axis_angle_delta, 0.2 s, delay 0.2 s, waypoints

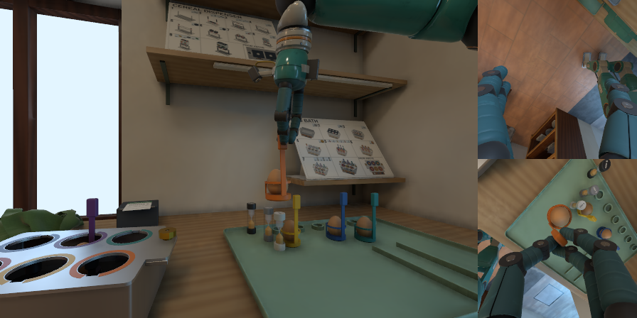R 367 -400 273, 17 -13 -98, 29 -94 17, 0, tips 0 -7 144, 12 11 147, -12 -2 143. L 245 470 243, 0 0 -100, 0 -100 0, 126, tips 0 75 145, 12 -74 147, -12 -74 147. Base. Head -46 0. Camera 166 -65 230, 70 -72 0, -72 -70 0

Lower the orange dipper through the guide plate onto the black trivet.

right position: 3.6 12.1 -1.2; rotation: 0.91 0.02 -0.42 0.6; thumb: 0.0 1.7 -0.9; index: 0.0 -2.1 -1.0; middle: 0.0 -0.8 -0.4
left position: 0.0 0.0 0.0; rotation: -0.06 1.00 0.01 0.2
base: 0.0 0.0 0.0
